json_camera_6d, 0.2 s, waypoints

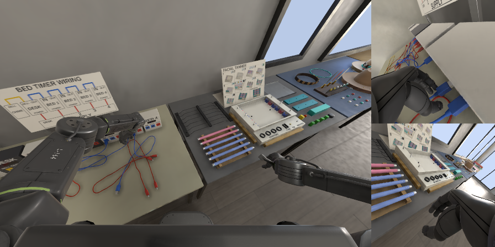R 380 189 586, -10 55 83, 71 -55 45, 27, tips 13 19 104, 17 59 105, 3 59 105, -11 59 102, -23 62 91. L -362 95 782, -6 54 84, 93 -27 24, 23, tips 11 -22 105, 18 -57 106, 3 -58 106, -11 -54 102, -23 -53 92. Base. Head 0 50. Camera 706, 0 -64 -77
{"right": {"position": [0.380, 0.189, 0.586], "rotation": [-0.700, -0.628, 0.339, 0.708, -0.547, 0.447], "gripper": 0.027, "thumb": [0.013, 0.019, 0.104], "index": [0.017, 0.059, 0.105], "middle": [0.003, 0.059, 0.105], "ring": [-0.011, 0.059, 0.102], "little": [-0.023, 0.062, 0.091]}, "left": {"position": [-0.362, 0.095, 0.782], "rotation": [-0.351, -0.797, 0.491, 0.934, -0.266, 0.237], "gripper": 0.023, "thumb": [0.011, -0.022, 0.105], "index": [0.018, -0.057, 0.106], "middle": [0.003, -0.058, 0.106], "ring": [-0.011, -0.054, 0.102], "little": [-0.023, -0.053, 0.092]}, "base": [0.000, 0.000, 0.000], "head": [0.001, 0.878]}

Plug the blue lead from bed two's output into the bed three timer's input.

{"right": {"position": [0.380, 0.189, 0.587], "rotation": [-0.700, -0.628, 0.340, 0.708, -0.547, 0.447], "gripper": 0.028, "thumb": [0.013, 0.020, 0.104], "index": [0.017, 0.060, 0.106], "middle": [0.003, 0.060, 0.105], "ring": [-0.011, 0.059, 0.102], "little": [-0.023, 0.061, 0.092]}, "left": {"position": [-0.359, 0.103, 0.780], "rotation": [-0.357, -0.799, 0.485, 0.933, -0.280, 0.226], "gripper": 0.019, "thumb": [0.012, -0.024, 0.105], "index": [0.017, -0.056, 0.105], "middle": [0.003, -0.055, 0.105], "ring": [-0.011, -0.057, 0.102], "little": [-0.023, -0.057, 0.092]}, "base": [0.000, 0.000, 0.000], "head": [0.000, 0.878]}
